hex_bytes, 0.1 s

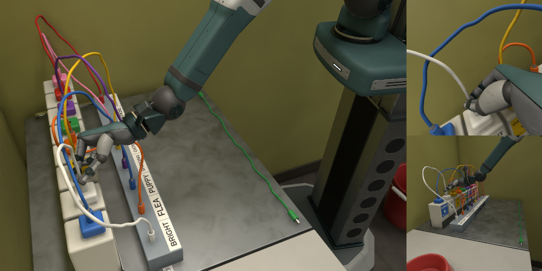R -238 515 492, -28 45 -85, -95 -1 31, 0, tips 17 39 125, 17 51 125, 6 45 63. Base. Camera 726, 1 64 77, 100 -1 0

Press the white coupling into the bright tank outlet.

7D780481C800800800FFF800800800800800800800800800800800800
